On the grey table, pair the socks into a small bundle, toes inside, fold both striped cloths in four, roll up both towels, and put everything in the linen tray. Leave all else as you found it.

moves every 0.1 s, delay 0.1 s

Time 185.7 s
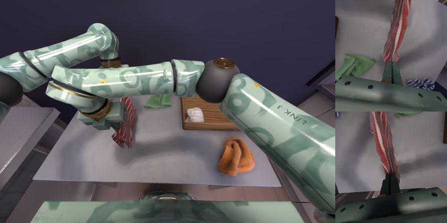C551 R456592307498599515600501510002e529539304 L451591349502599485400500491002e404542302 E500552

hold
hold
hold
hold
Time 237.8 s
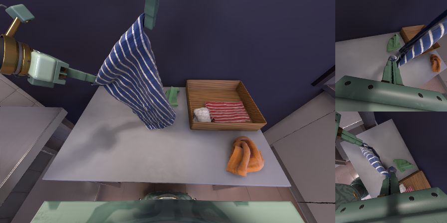C551 R492521338473593526532483593001e570493296 L447554327548570553580491441002e366530252 E500552

R503492503498512502500 L528523498505508497500
R502492503498512502500 L529523498505507497500e505500517
R502492503498512502500 L529522498504507498500e507497520
R502492503498513502500 L529521498504507498500
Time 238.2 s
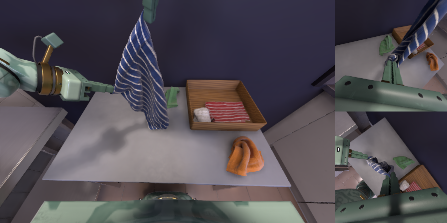C551 R492519338477594526547487587001e567491295 L459563326557562553573492432002e367531257 E500552

R503491503499513502500 L526520498504508498500
R502491503499512502500 L520518498504507499500
R502491503500508502500 L511513497502504500500
hold
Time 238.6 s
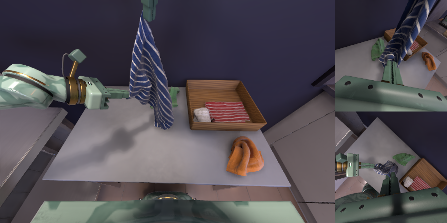C551 R491518339480595526561491579001e564490295 L469569327566555552565494424002e370532264 E500552

R503491502
L500508497498501503500
hold
hold
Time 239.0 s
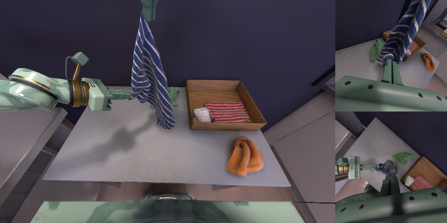C551 R491518339481595526563492577001e564490295 L471569326567553552564494423002e370533265 E500552

hold
hold
hold
hold
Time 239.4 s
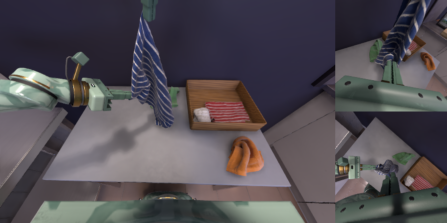C551 R491518339481595526563492577001e564490295 L471569326567553551564494423002e370533265 E500552

hold
hold
hold
hold
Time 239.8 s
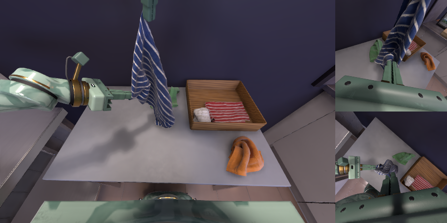C551 R491518339481595526563492577001e564490295 L471569326567553551564494423002e370533265 E500552

hold
hold
hold
hold
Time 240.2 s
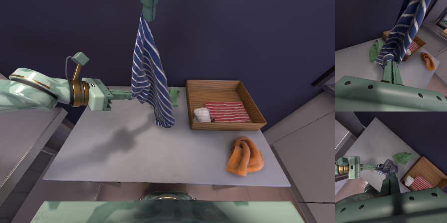C551 R491518339481595526563492577001e564490295 L471569326567553551564494423002e370533265 E500552

hold
hold
hold
hold
hold
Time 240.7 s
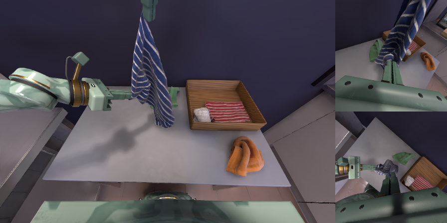C551 R491518339481595526563492577001e564490295 L471569326567553551564494423002e370533265 E500552

hold
hold
hold
R503492502 L503502499
R503493502 L507496500
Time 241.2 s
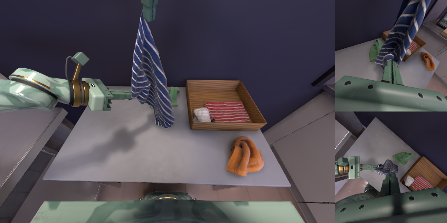C551 R491518339481595526563492577001e564490295 L471569326567554551564494423002e370533265 E500552

L509493501
R502495502 L508493501499500502510
L505496500499500501508
hold
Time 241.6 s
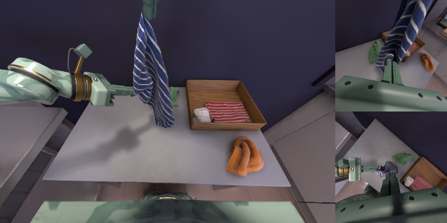C551 R492518339480594527563492577001e564490294 L474565327566555551564494423002e372530268 E500552

R500498500 L501501499
hold
hold
L501500499500501501510
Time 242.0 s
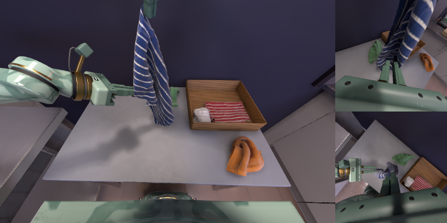C551 R492517339480594527564492577001e565490294 L474566327566556550564494423010e372530269 E500552

hold
L500500500500500500500
hold
L500499499500500500510
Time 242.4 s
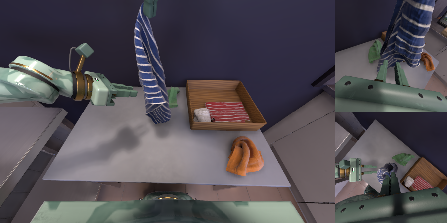C551 R492517339480594527564492577001e565490294 L474566327566556550563494423020e372530269 E500552

L500499499
hold
L497499499500501500500
L493498497500503500500
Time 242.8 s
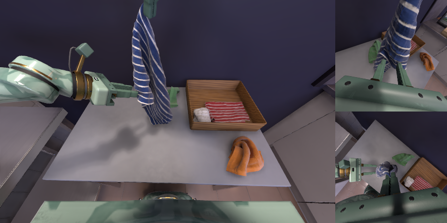C551 R492517339480594527564492577001e565490294 L474566327566556550563494423030e372530269 E500552

L488495495500504500500
L484494493501504500500
L482493492501504500500
L482493492500504500500
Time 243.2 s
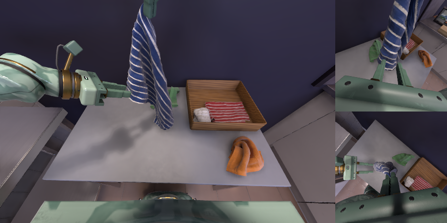C551 R492517339479594527564492577001e565490294 L468564325569556547559495419030e369530263 E500552

L484493493500504500500
L487495494500504501500
L492497496
hold
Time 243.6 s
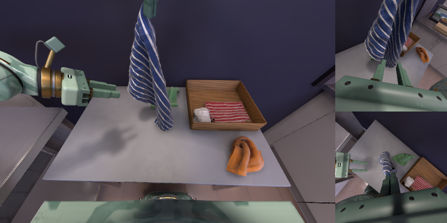C551 R492517339480594527564492577001e565490295 L462561322571556543554495416030e366533254 E500552

hold
hold
hold
hold
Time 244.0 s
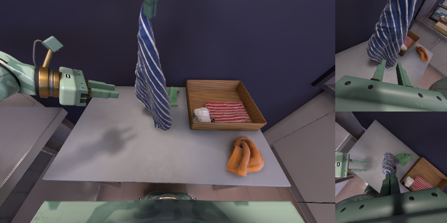C551 R492517339480594527564492577001e565490294 L462561322571556543554495416030e366533253 E500552

hold
hold
hold
hold
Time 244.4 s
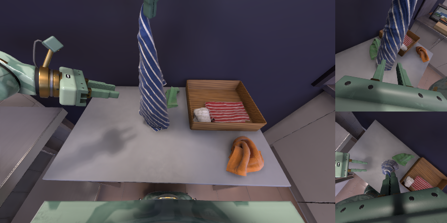C551 R492517339480594527564492577001e565490294 L462561322571556543554495416030e366533254 E500552

hold
hold
hold
hold
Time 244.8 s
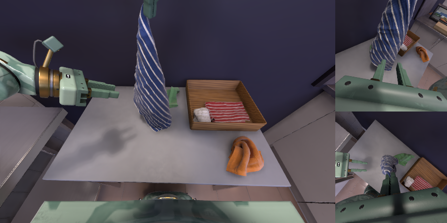C551 R492517339480594527564492577001e565490294 L462561322571556543554495416030e366533254 E500552

hold
hold
hold
hold
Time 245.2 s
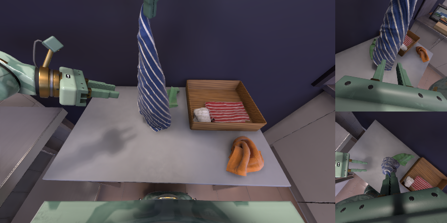C551 R492517339480594527564492577001e565490294 L462561322571556543554495416030e366533254 E500552

hold
hold
hold
hold
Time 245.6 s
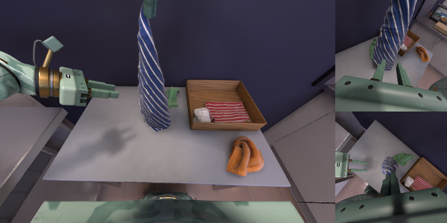C551 R492517339480594527564492577001e565490294 L462561322571556543554495416030e366533254 E500552

hold
R500500500498507502500 L501500500
R500500500497514504500 L501500500501500500500
R501499500497517505500 L501501499
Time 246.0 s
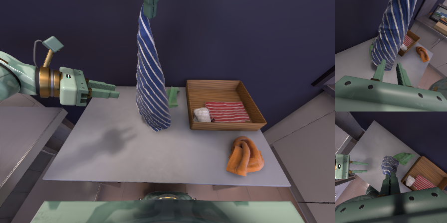C551 R492517340480594527569494572001e565490295 L462561322571556543554496416030e366533254 E500552

R501499500497517505500 L502501498
R500499499497517505500 L502501499500500501500
R500500500497517505500 L502501499
R500500500496517504500 L502501499
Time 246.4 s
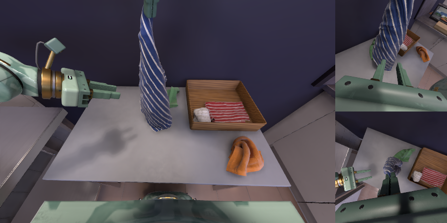C551 R492517340479594528585503553001e565490295 L462562322570556543554497416030e366533254 E500552

R500499501496517504500 L503501498
R500499500497517505500 L503501499
R501500500497517505500 L503501499500500501500
R501500500497517505500 L503501498
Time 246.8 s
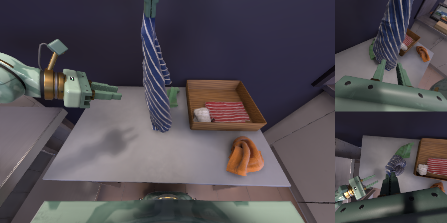C551 R492517340480594528595511530001e564490295 L464563322570557543554497416030e367533255 E500552

R500500501496517504500 L503501498
R500499500496517504500 L503502498
R500499500497517505500 L503502499
R500499500497517505500 L503501499501500501500
